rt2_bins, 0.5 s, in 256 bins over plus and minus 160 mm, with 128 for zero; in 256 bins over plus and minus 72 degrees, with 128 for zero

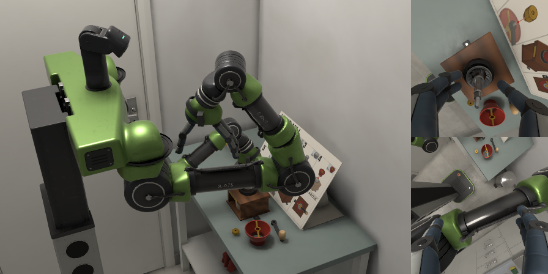R 245 -232 1385, 6 1 -100, 84 -54 4, 126, tips 0 -75 146, 12 74 147, -12 74 147. L 562 158 914, -1 1 -100, 81 -58 -1, 62, tips 0 40 145, 12 -39 146, -12 -39 146. Base. Camera -143 -1225 2103, 30 79 -54, 92 -38 -4

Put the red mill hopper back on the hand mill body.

0 128 128 128 128 128 128 0 128 128 128 128 128 128 128 128 128 121 108 161 133 117 111 107 128 131 128 128 125 128 128 125 128 128 128 128
